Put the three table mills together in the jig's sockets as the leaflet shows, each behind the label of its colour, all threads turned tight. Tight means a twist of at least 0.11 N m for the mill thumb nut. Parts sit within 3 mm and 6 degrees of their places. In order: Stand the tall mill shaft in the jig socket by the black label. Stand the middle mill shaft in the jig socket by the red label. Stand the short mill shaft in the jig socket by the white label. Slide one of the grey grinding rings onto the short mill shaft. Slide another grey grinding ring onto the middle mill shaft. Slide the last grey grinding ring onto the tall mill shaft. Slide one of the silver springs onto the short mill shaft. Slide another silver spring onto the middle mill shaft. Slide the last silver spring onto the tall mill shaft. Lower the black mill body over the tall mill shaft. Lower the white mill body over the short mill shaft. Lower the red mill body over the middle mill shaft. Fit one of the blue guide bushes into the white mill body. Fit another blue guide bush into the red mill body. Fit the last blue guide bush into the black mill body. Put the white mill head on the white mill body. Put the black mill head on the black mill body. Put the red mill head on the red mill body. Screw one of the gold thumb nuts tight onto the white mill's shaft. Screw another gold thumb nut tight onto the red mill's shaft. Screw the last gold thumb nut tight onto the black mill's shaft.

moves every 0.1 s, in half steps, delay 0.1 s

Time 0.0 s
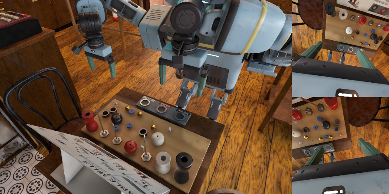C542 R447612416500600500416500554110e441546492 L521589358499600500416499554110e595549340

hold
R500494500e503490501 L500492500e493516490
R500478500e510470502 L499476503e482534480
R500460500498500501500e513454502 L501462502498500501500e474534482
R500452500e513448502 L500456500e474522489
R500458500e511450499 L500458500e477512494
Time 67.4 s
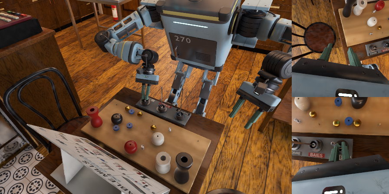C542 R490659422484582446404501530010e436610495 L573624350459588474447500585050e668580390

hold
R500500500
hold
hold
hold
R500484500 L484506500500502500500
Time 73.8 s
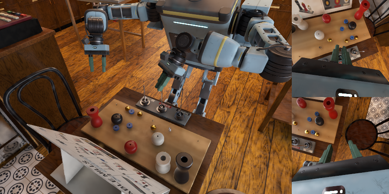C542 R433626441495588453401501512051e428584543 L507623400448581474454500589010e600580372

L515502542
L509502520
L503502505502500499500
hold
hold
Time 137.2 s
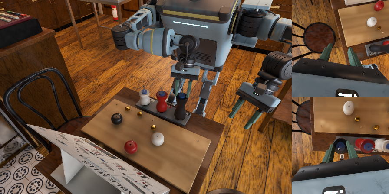C542 R532632395490594468405500530038e469585449 L573624350459587474447500585050e668579390

R481482476500494500500
R463494456500490500509e488490504
R446506438500488500500e482498509
R439518428500484500508e488504507
R436526423500482500500
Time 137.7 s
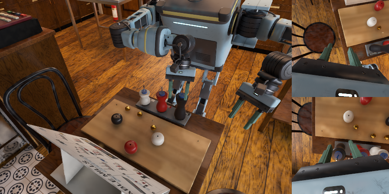C542 R524629386492594467403500523052e467583450 L573624350459587474447500585050e668579390

R438536427500482500506
R442546429498484501500
R448558437498486501504
R460572451499488498500
R472580465497492499500
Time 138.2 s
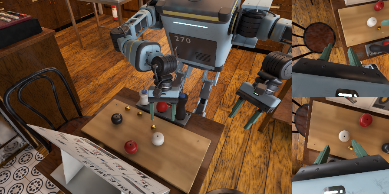C542 R508640367497594467400500508070e468589450 L573624350459587474447500585050e668579390

R485568481498496501500e513530500
R496546493e509516500
R502522499
hold
hold
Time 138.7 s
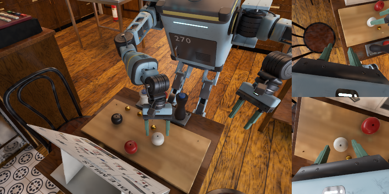C542 R504655362499594466400500504070e471596450 L573624350459587474447500585050e668579390

hold
hold
R500512500
R500524500
R503532501
R503536501
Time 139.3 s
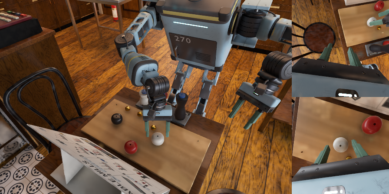C542 R504657362498594466400500504070e471597450 L573624350459587474447500585050e668579390

R500532500
R498526501
R500514500
hold
hold
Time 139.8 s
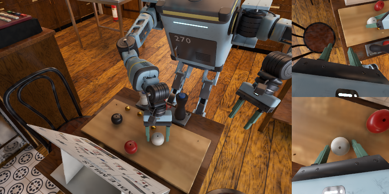C542 R504665362499594466400500504070e473601450 L573624350459587474447500585050e668579390

R500500500500500500460
R500500500500500500460
R500500500500500500460
R500500500500500500460
R500500500500500500490
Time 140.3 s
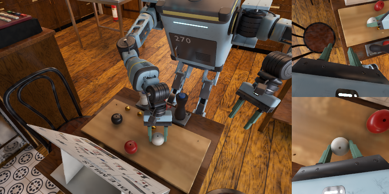C542 R504665362498594466400500504052e473601450 L573624350459587474447500585050e668579390

R500500500500500500490
R500500500500500500490
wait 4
R500486500
R498468501
R498442505
R498420513e474456503
R495412525500504500500e464448508
